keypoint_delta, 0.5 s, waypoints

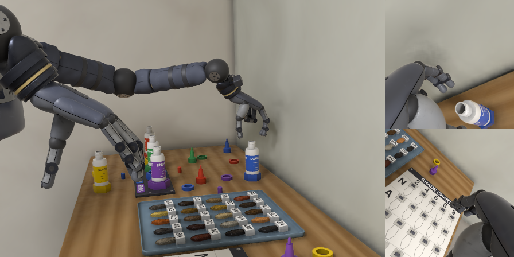R -147 158 540, 0 100 0, 97 0 26, 96, tips 15 -12 123, 21 106 124, 4 106 125, -13 107 122, -28 104 102. L 172 245 1226, 0 100 0, -94 0 -34, 62, tips 15 -8 125, 24 -85 125, 6 -85 126, -10 -40 66, -21 -39 60. Base. Camera 395, -1 18 98, 100 5 0

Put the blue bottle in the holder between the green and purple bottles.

R500500500 L499547500509499504493499498t500496500i499505500m500505500r500500500l500500500
